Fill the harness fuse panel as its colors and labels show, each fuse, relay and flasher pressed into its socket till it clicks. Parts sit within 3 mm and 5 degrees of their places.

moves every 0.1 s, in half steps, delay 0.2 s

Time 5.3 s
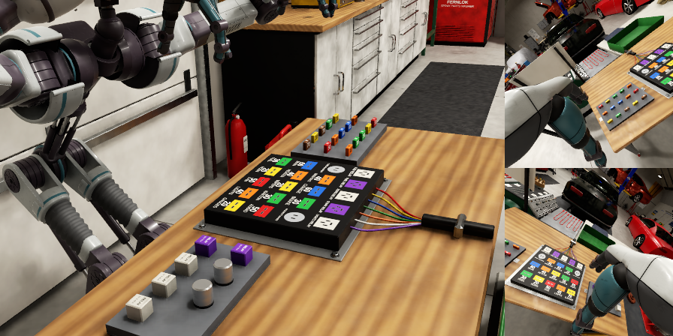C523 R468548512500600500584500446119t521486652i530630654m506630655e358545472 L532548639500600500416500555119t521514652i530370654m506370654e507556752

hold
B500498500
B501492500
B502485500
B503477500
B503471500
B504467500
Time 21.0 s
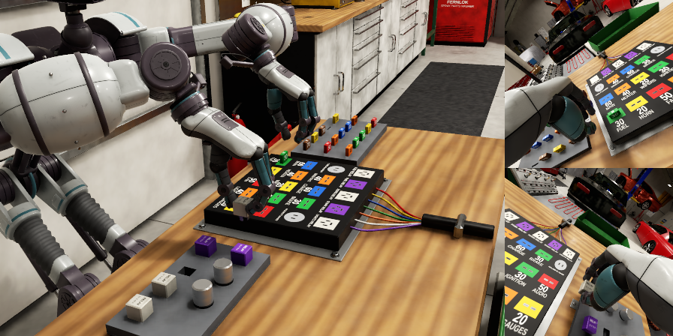C523 R491605468502600499589498455023t522537653i534581655m509580654e356570441 L519608560505600498411506546015t522459653i534423655m511423655e516566685

R583498578e602488527 L552500601e448508608
R583496578 L552498601e442510603
R583500578 L553502602e438514598
R584502577 L553500602e437512589
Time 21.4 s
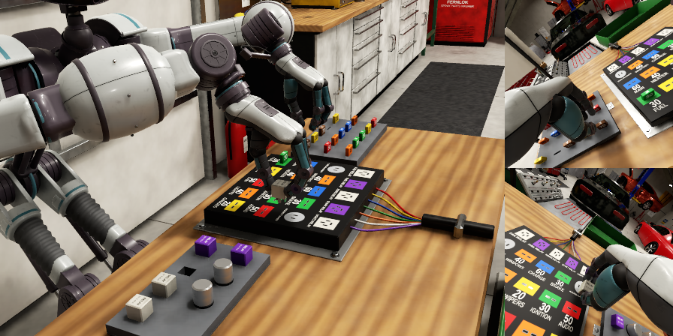C523 R508604484502600499589498455023t522537653i534581655m509580654e377568445 L530608581505600498411506546015t522460653i534424655m510424655e506569708

R586500579 L552500601e437510579
R583500578 L551500599
R583498578 L552500601
R583500578 L551502599
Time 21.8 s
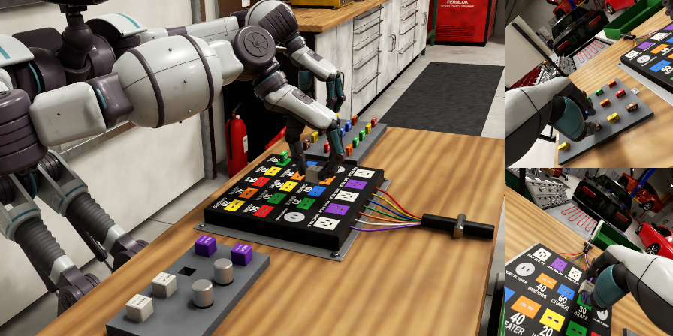C523 R525605500502600499589498455023t522537653i534581655m509580654e398566454 L541608601505600498411505546015t522460653i534424655m510424655e494571727

R583500578 L547508590
R582502577 L540514575
R574508570 L526520548500498500500
R563516558 L513520525
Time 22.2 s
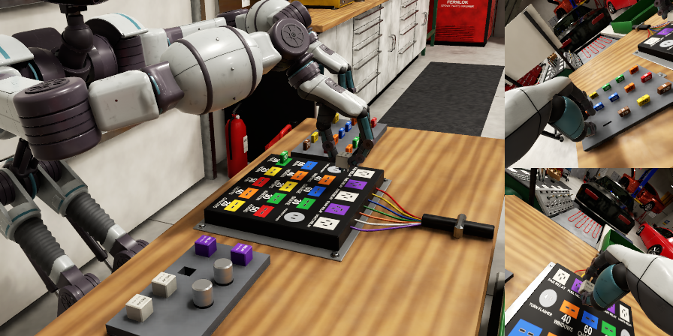C523 R542604515501600499589498455023t522537653i534581655m509580654e417565466 L551609621505600498411505546015t522460653i534424655m510424655e481574739

R541520535 L503516508500500500500
R520520517t501516496 L500510500
R505516504
R500510500
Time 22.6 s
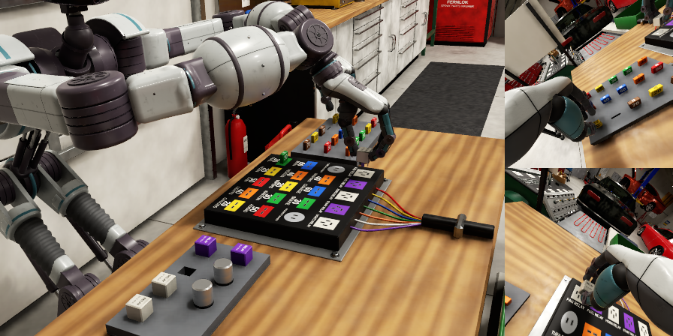C523 R553608526501600499589498455023t522537653i534581655m509580654e430566477 L554613626505600498411505546015t522460653i534424655m510424655e477575743

hold
hold
R500500500
hold
hold
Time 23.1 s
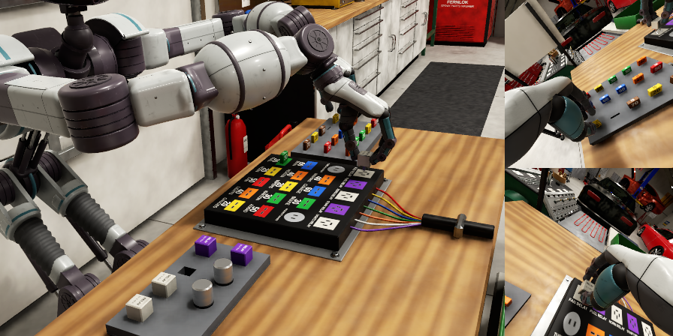C523 R554609526502600499589498455023t522537653i534581655m509580654e430567477 L553613625505600498411505546015t522460653i534424655m510424655e477575743

R498504497500498500500t501521493i499489497m499490496
R496510495t502523492m499489496
R496514495500498500500i498488496
R499514498m499488496
R500516500
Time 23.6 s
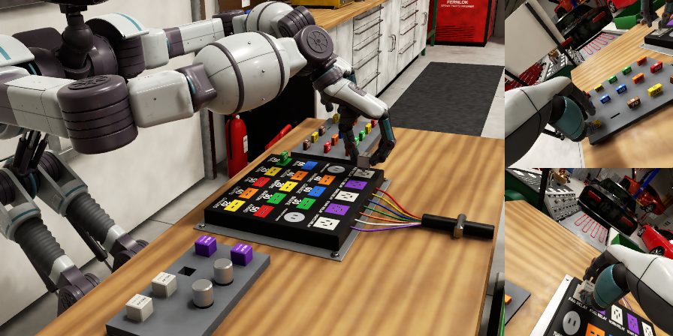C523 R553610526502600499590498456022t522538653i534581655m509581654e430568477 L553613625505600498411505546015t522460653i534424655m510424655e477575743

R500516500
hold
R500510500
hold
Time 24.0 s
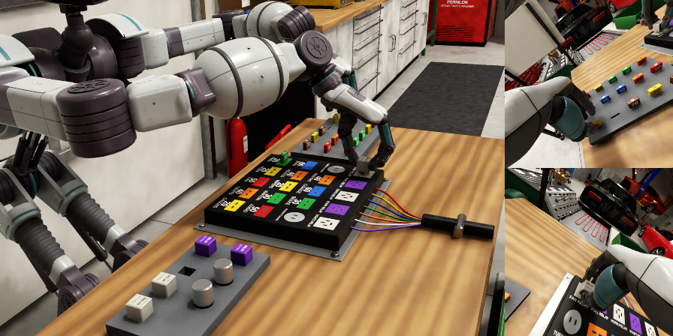C523 R553613525502600499590497456022t522537653i533580654m509580654e429569476 L553613625505600498411505546015t522460653i534424655m510424655e477575743

hold
R500512500t501512497i500494499m500494498
Rt500500501i500499500m500499500
Rt500499500i500501500m500501500
R500508500
R500502500t500500499i500501500m500501500
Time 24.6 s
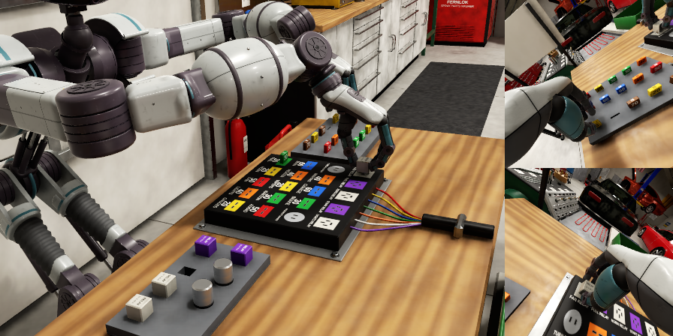C523 R553613525503600499590497456024t521535654i534581654m509580654e429569476 L553613625505600498411505546015t522460653i534424655m510424655e477575743

R500492500i500501500m500501500
R498480501t500496500i500505500m500505500
R501466502t500494500i500506500m500505500
R506462498t500495500
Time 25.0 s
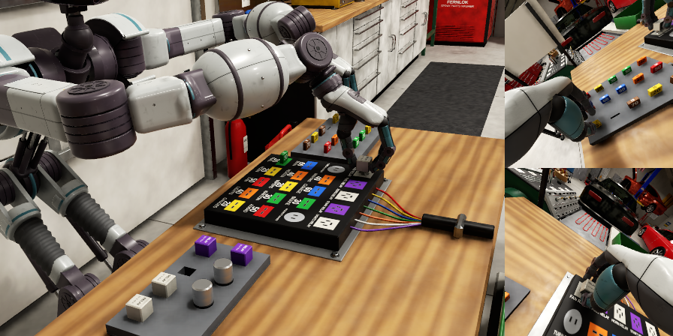C523 R553613525502600499590498456027t521534653i534582654m509582654e429569476 L553613625505600498411505546015t522460653i534424655m510424655e477575743

R514468495t500498500i500501500m500501500
R526482488i500499500
R535496484 L500504500
R531510485 L501514502
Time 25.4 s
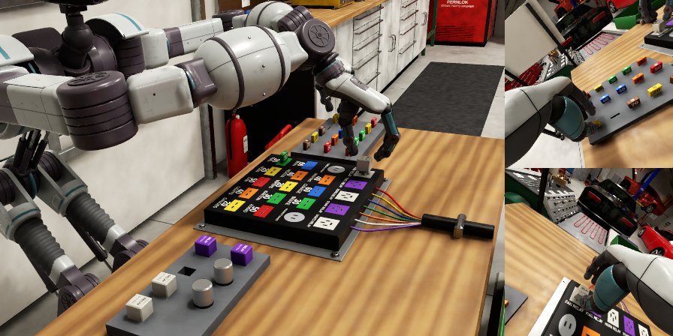C523 R555606525502600499590498456037t521529653i534587654m509586654e430566477 L553613625505600498411505546015t522460653i534424655m510424655e477575743

R520520493 L501524502
R508534497 L500528500
R502546499 L500524500t500499500i500503500m499503500
R500552497 L502516499t500495500i500506500m499506500
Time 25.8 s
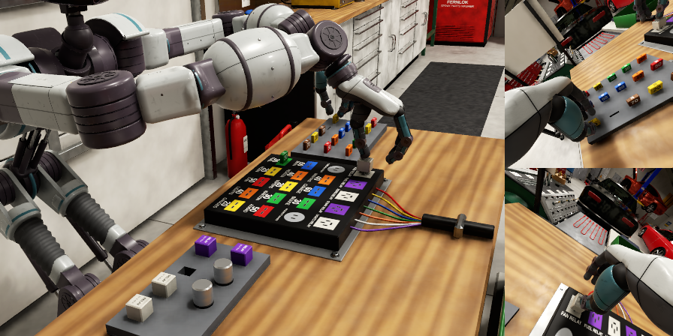C523 R560608523502600500590498456036t522530653i534586654m509586654e433566480 L554616626505600498411505546015t522460653i534424655m510424655e477575743

R502552496 L504510499i499507499
R506530495 L508510497t500496500i499507499m500506499
R505510496t502499501 L506508498t499500500i500502500m500501500
R505506496 Lt500494498i499503499m500503498
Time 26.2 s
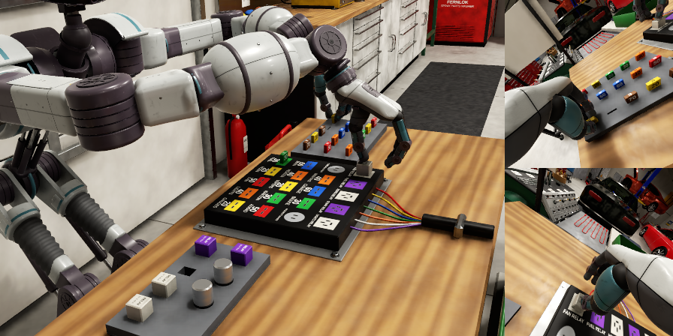C523 R560610523501600501590499457035t520531652i534586654m509586654e433568480 L553618626505600498411506546007t522457653i534429655m509429655e476575743

Rt502500501 Lt501487496i499505498m500505498
Rt503501501 Lt502483494i498507497m500507496
hold
Rt503502500 L502502499t502484495i499508497m499508497
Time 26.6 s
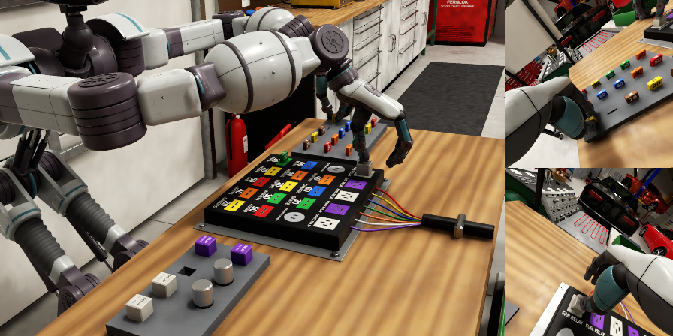C523 R560610522501600500590499456038t520528653i534586654m509586654e433567480 L553619626505600498411505546005t521456653i534431655m509430654e476575743

Lm499508497
hold
L502504499
Rt503503500
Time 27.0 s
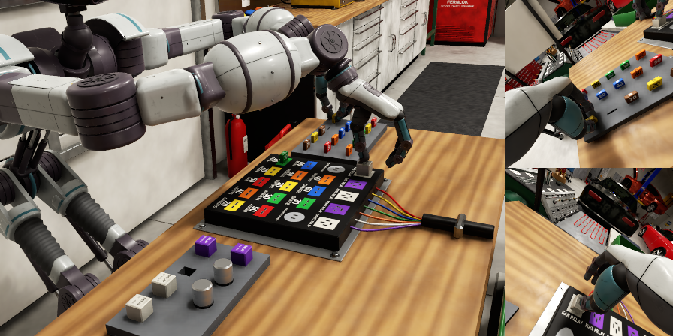C523 R560609522502600500590498457037t521528654i534586654m509586654e433567480 L553619626505600498411505546004t522455653i534431655m509431655e476575743

hold
hold
R502502499t501504499i500498500m500498500 L503484500
R502494499t501506499i500499500 L502462496
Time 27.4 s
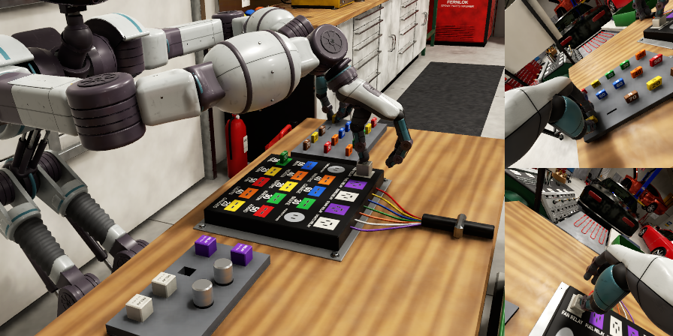C523 R560609522502600500590498457037t521529654i534586654m509586654e433567480 L553619625505600498411505546004t522455653i534431655m509431655e477575743

R494482492t500510498i500497500m500496499 L494436482
R483474483t501514497i499495499m500494498 L481424464
R459478458t501515497i499493499m500493498 L465434436
R440490435t499495501i500501500m500501501 L456458413
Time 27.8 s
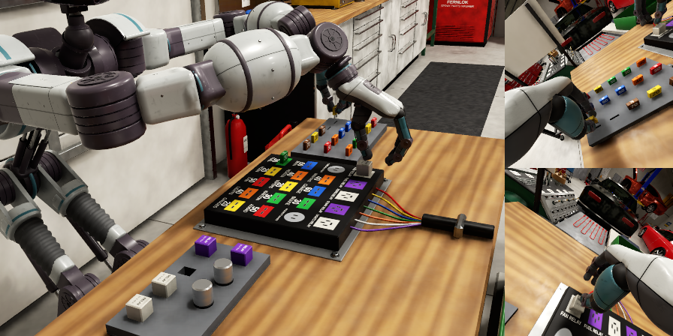C523 R560607522502600499590498456027t522536652i533584654m509583654e433566480 L553611624505600497411505546004t522455653i534431655m509431655e478575742

R428498416t499489503i501503501m500504502 L451482400
R424500414 L448494396
R423500416t500494501 L448500399e562472429
R421500417 L448500399e562470422
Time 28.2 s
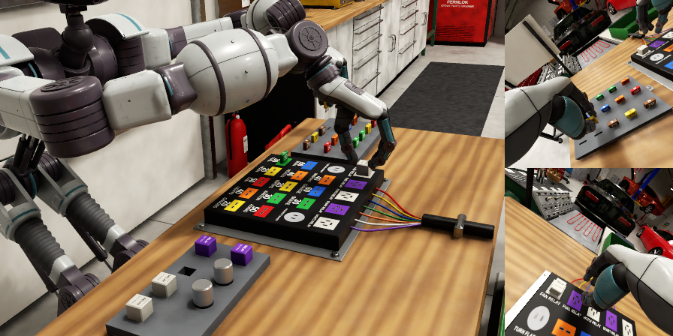C523 R548605508503600499590497456027t522536653i533583654m509583654e422566469 L544603606505600497411506546004t522455653i534431655m509431655e488573733

R423500416 L448498399e560470416
R421502414 L447504398
R424496414501502502500 L448498396
R420502415 L448502399
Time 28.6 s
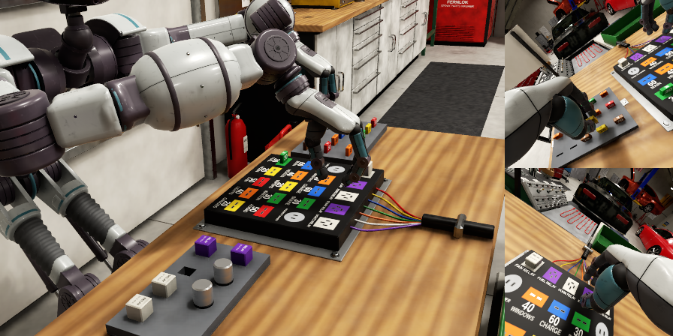C523 R532605491503600499590497456031t522532653i534584655m509583655e404568457 L533603586505600498411506545004t522455653i534431655m509431655e501569717

R421502414 L449500398e550484393
R421502414 L448500399e544478388
R423502416e407504472 L447500398e540480383
R423498416e407502475 L447500398e531484380
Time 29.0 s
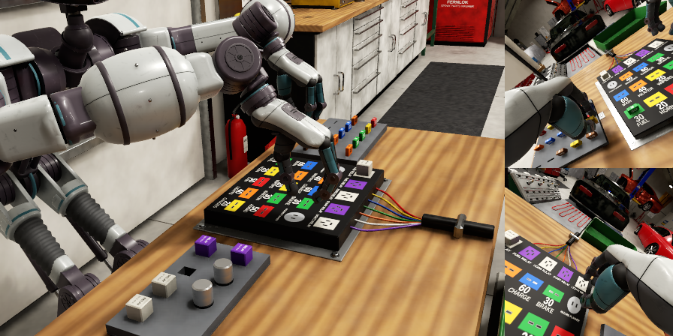C523 R516605474502600499590497456031t522532653i534584655m509584655e385569448 L522603565505600498411505546004t522455653i534431654m509431655e512566696

R423498416e407502479 L449502398e525486379
R421502414 L449506401e522488385
R421502414 L455514412e513496390
R423504416 L461520427e509504411
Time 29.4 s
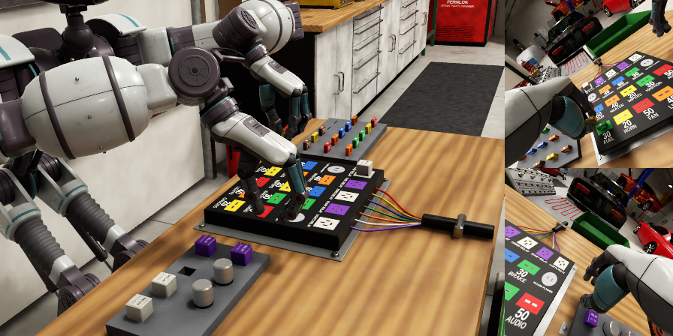C523 R500605457502600499590498456031t522532653i534584655m509584655e366570443 L512603545505600498411505546004t522455653i534431654m509431655e519562672

R430512425 L477526455e505510446
R442518438 L489524478e503510478
R464522462 L498520497
R483522480500502500500 L500512500
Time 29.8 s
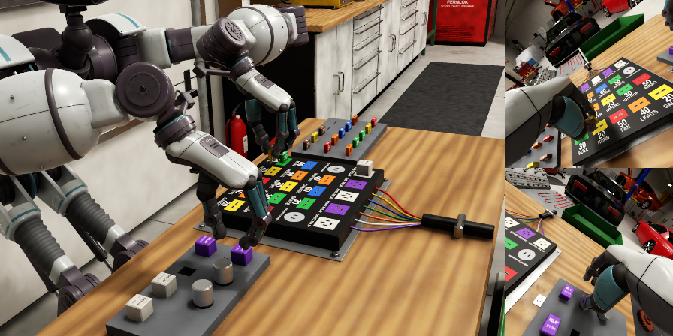C523 R485607440502600499590498456031t522532653i534584655m509584655e348572441 L505607531505600498411505546004t522455653i534431654m509431655e521562654

R496520495
R499514498
Lt503484494
hold
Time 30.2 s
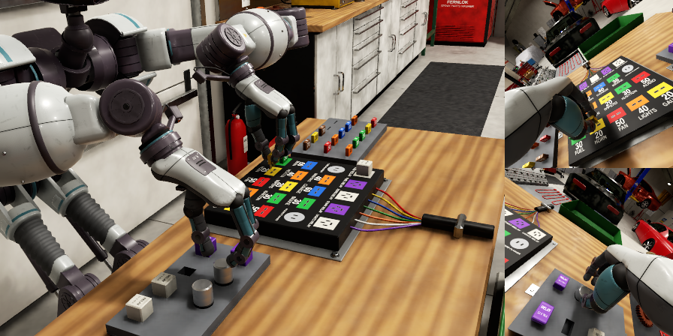C523 R482611437502600499589498455031t522532653i534584655m509584655e343574441 L505609531505600497411505546004t522455653i534431654m509431655e521563653

hold
hold
hold
hold
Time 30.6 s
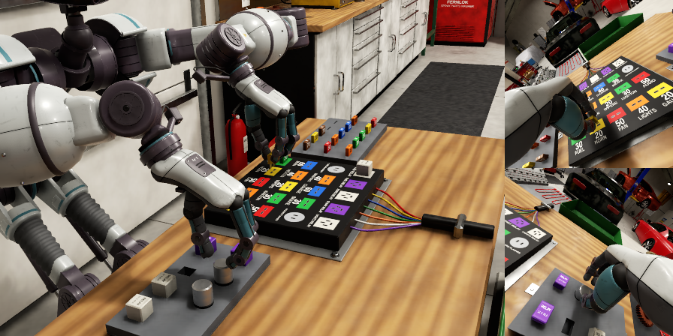C523 R481611437502600499589498455031t522532653i534584655m509584655e343574441 L504609531505600497411505546004t522455653i534431655m509431655e521563653

hold
L498498501
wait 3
R500514500 L501506502
R498526501 L502512503500498500500
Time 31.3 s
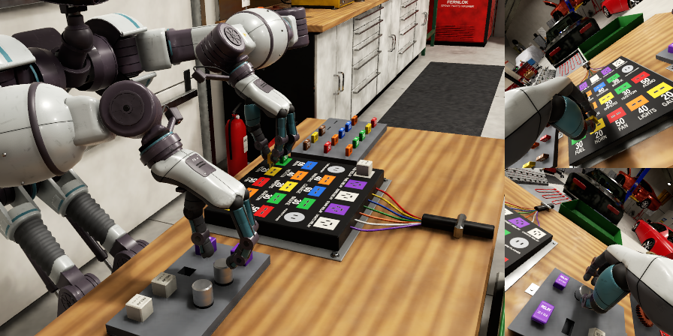C523 R482611437502600499589498455031t522532653i534584655m509584655e343574441 L504609531505600497411505546004t522455653i534431655m509431655e521563653

R498530501 L501516502
R500522500t500503500i500498500m500498500 L500514500500498500500
R500516500t500506500i500495500m500495500 L500512500
L500510500
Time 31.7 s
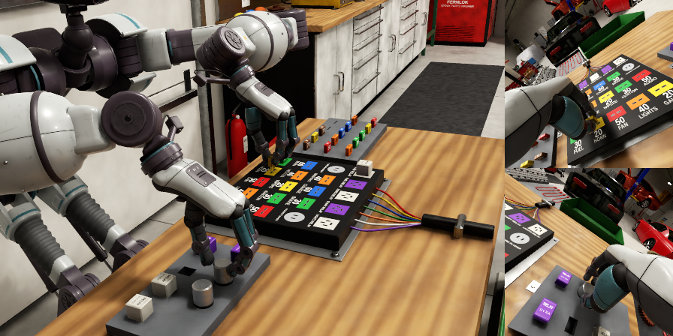C523 R481616437502600499589498455031t522532653i534584655m509584655e342575441 L505611532505600497411505545004t522455653i534431655m509431655e522564654

R500502500t500505500i500495500m500495500 L500508500
R500502500t500501500i500499500m500499500
Rt500507498i499497499m500497498
Rt501513496i499495498m500494497
Rt501517495i499493498m500492497
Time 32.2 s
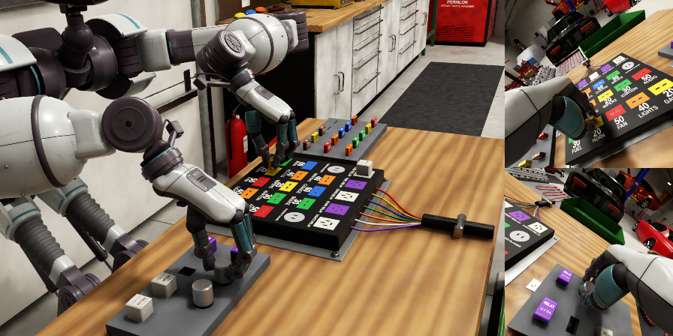C523 R481617437502600499589498455023t522536654i534579655m509580655e342576441 L505613532505600497411505544003t522455652i534431654m509431655e522566653

Ri499493498
Ri499492498
Rm499492497 L500506500t504475490i497512495m498513493
L500514500t506463483i496518492m498519489
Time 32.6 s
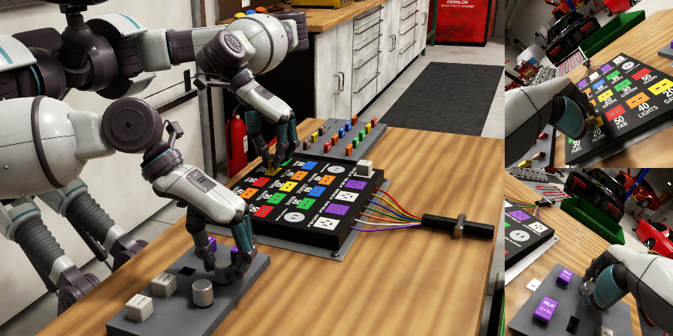C523 R481617437502600499589498455021t522538653i534579654m509579654e342576441 L505613532505600497411505544003t522455652i534431654m509431655e522566653

L498522501t506462482i496519492
L498528501
L500532500i495518493m494519490e501510502
L500532500
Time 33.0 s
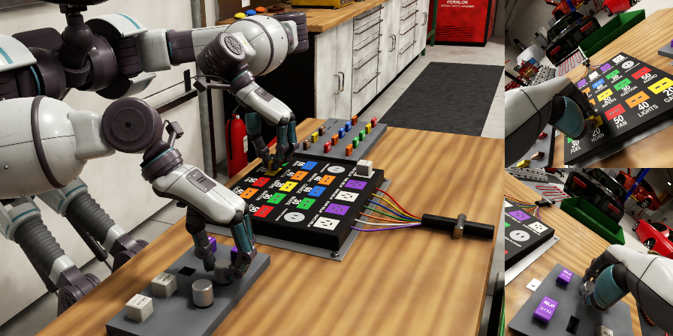C523 R481617437502600499589498455020t521538653i534578654m508579654e342576441 L505614532505600497411506544002t523454652i535432654m513432654e522566654

L499520498t504463483i494519492m494517491
L499506498
R503502498 L500500500
L501500502
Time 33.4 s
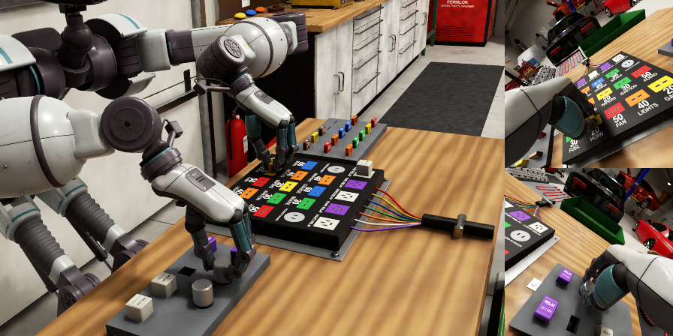C523 R481617437502600499589497455020t521538653i534578654m508579654e342576441 L505615532505600497411506544002t522453652i533431655m511431654e522567654

Li498520491m503519490
L501500502
hold
R500498500 Lt502472489i497515494m500515493
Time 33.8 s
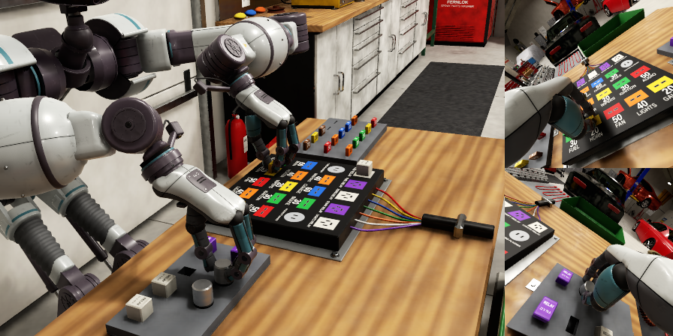C523 R481617437502600499589498455020t521538653i534578654m508579654e342576441 L504615531505600497411505545002t521453652i532431655m505431654e522567653

R500480500 L500498500t500490497i499505498m499505498
R502458503 L500496500t499500500i499500500m499500500
R513434520 L500494500t500500499i500499500m498499500
R524426539 L501492502t500500499
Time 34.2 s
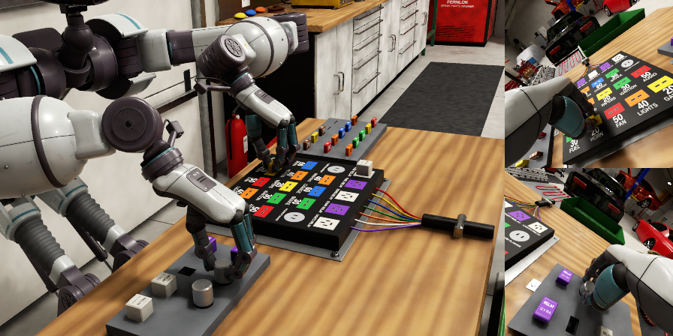C523 R481616437502600499589498455020t521538653i534578654m508579654e342576441 L505615532505600497411505545003t522454653i533431655m509430654e522567654

R541438569e554468502 L504478505t500500499i500499499m499499499
R554462590 L511468514t500502499i500497499m499498499
R561484602 L530466540t500503500i499496500m499496500e494482549
R563496602 L548476569i500495500m500497500e490492584
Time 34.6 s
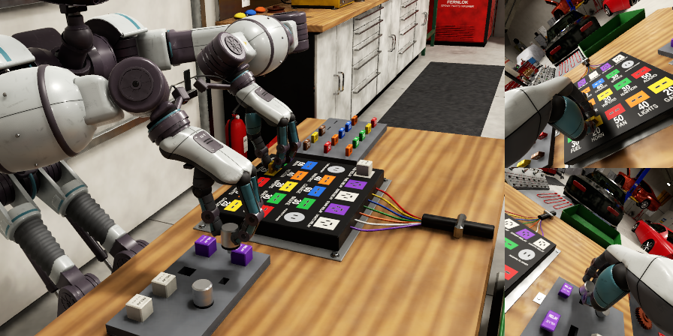C523 R486603444503600500589498455020t521538653i534578654m508579654e348571441 L505613532505600498411505544007t522456652i533429655m507428655e522566654

R563500602 L563486588t500502501i501498500m502498500e486504612
R562498604 L566494593e481512619
R562502604 L567500594t500501501m502499500e475516618
R561498602500498500500 L567498594e469512613
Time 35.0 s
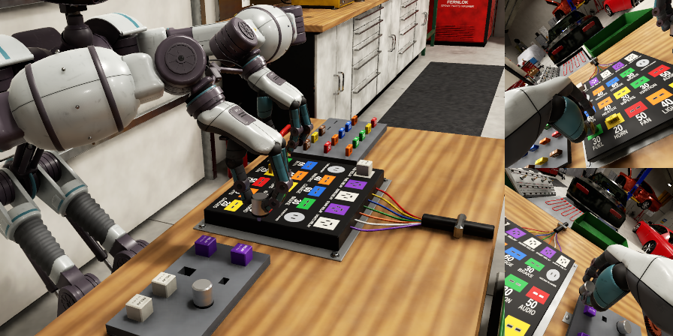C523 R498601464502600499589498455020t521538653i534578654m508579654e364568442 L513607543505600497411506544014t522459652i533424654m507425654e520564669

R561502602 L567502594e465514611
R562500601 L567500594500502500500e460514604
R563500602 L569500593e457512599
R563498602 L570498595e453508592
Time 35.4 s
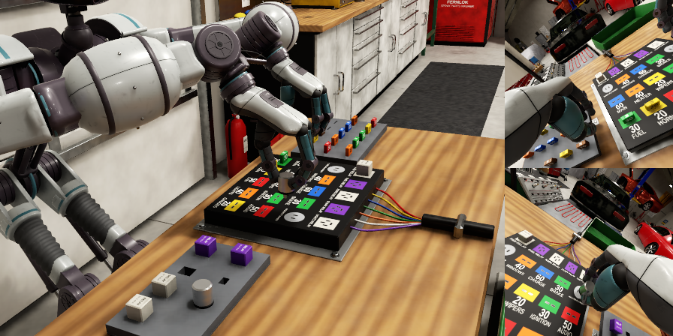C523 R510601485502600499590498456020t521538653i534578654m508579654e382566447 L527607563505600497411505545015t522460653i534424654m509424654e514567692

R561498602 L567500594
R559502603 L566502596
R561502602 L567502594
R562504601 L568502592
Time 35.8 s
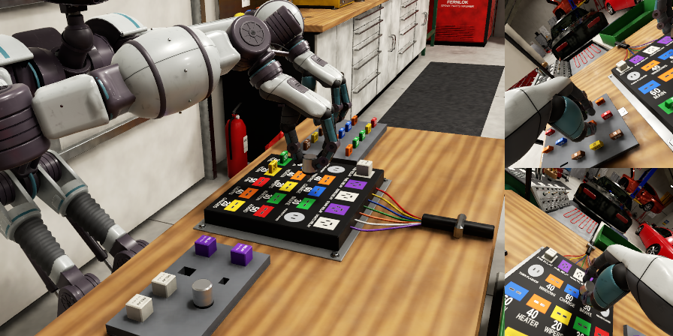C523 R523601506502600499590498456020t521538653i534578654m508579654e401564456 L541607582505600498411505546015t522460653i534424654m509424654e505569711

R555510591 L562510584
R547520577499500498500 L551518572500500500500
R530526550 L532522546
R515526524 L517522523
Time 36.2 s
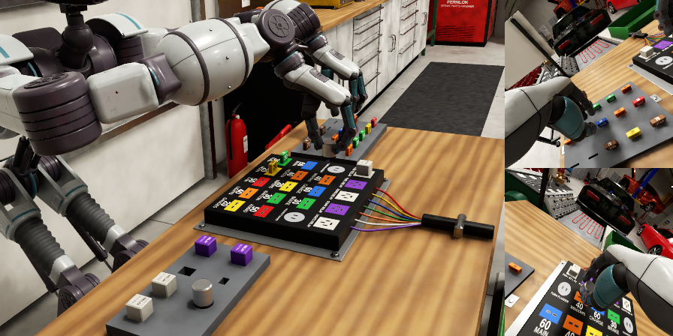C523 R535602526502600499590498456020t521538653i534578654m508579654e419563467 L555608600504600498411505545015t522460653i534424654m509424654e496572724

R504520505 L504518505e495498506
R499514498 L500510500e498494501
hold
hold
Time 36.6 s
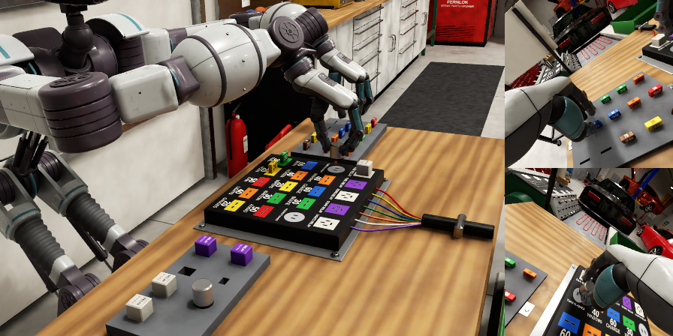C523 R539607533502600499590498455020t521538653i534578654m508579654e424565472 L559613607504600498411505546015t522460653i534424654m509424654e492573729

hold
hold
R500500500
hold
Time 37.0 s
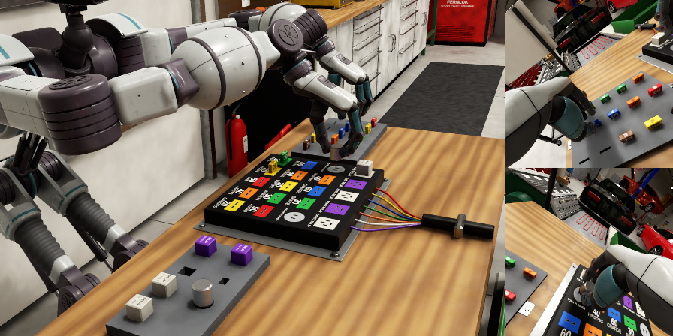C523 R539608533502600499590497456020t521538653i534578654m508579654e424566472 L559613607505600498411505546015t522460653i534424654m509424654e492573729

hold
R500506500t502519494i498491497m500491497
R498512501t503522493i498489496m500490496
R498516501m500489496
R501514502
R501514502i498489497
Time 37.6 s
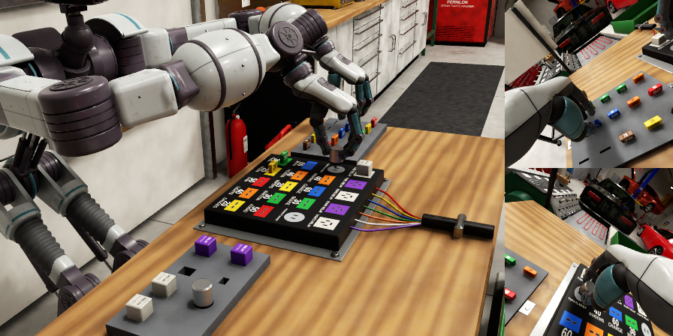C523 R539609533502600499590497456020t522538653i534578654m509579654e424566472 L559613607505600498411505546015t522460653i534424654m509424654e492573729

R500514500
hold
hold
hold
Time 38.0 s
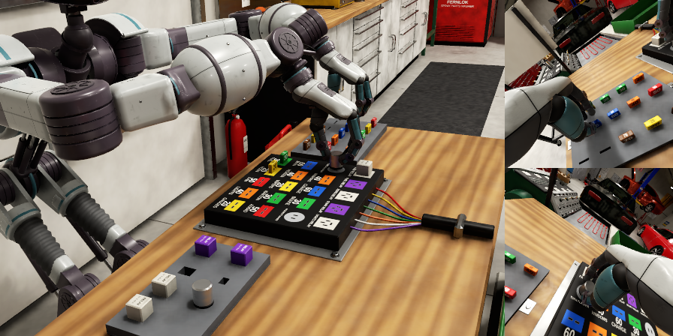C523 R539612533502600499590497456020t522538653i534578654m509579654e424568471 L559613607505600498411505546015t522460653i534424654m509424654e492573729

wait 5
Rt501511497i499494498m500495498
R500502500t500499500i500499500m500499500
Ri500501500m500501500
R500498500
Rt500500499i500501500m500501500
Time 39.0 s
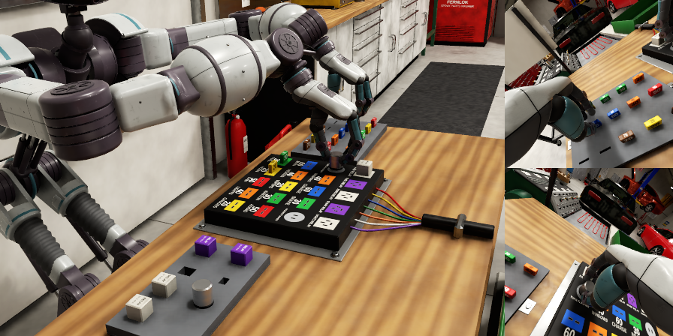C523 R539612533502600499590497456021t522537653i534578654m509579654e424568471 L559613607505600498411505546015t522460653i534424654m509424654e492573729

R500490500i500501500m500501500
R500478500t500495500i500505500m500505500
R500464500t500494501i500507500m500507500
R506462498i500505500m500505500 L500500500
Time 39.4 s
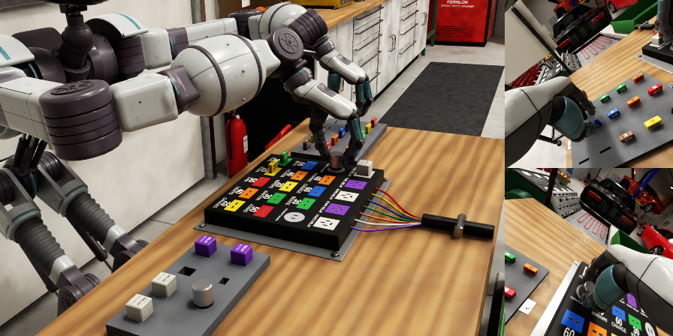C523 R539612533502600499590497456025t522535653i534580655m509581655e424568471 L559613607505600498411505546015t522460653i534424654m509424654e492573729

R512468493t500498500m500501500
R526484485
R536496478500502500500 L502504499
R531510482 L500514497
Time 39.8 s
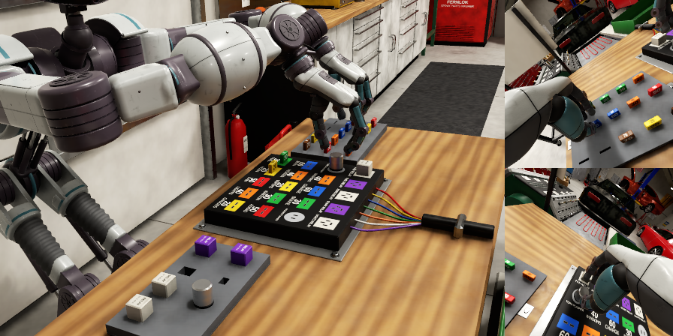C523 R540605533502600499590497456036t521530653i534586655m509587655e425564472 L559613607505600498411505546015t522460653i534424654m509424654e492573729

R518518491 L500524497
R506534498 L499526498
R502544499 L500522500t500498500i500501500m500501500
R499542498 L498516501t500495500i500504500m500504500
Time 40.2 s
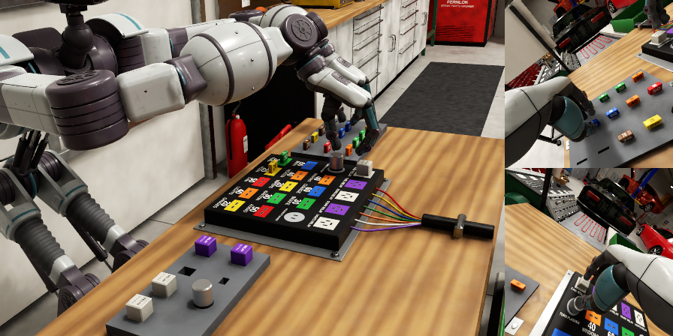C523 R546606529502600499589498455035t522530653i534586655m509586655e427565474 L559616606505600498411505546015t522460653i534424654m509424654e492573729

R500544497t500499501 L503510500
R505526496 L506508498t500495500i500504500m500504500
R506510495t500495502 Lt500496500i500504500m500505500
R505506496 Lt500500499i500499500m501500500
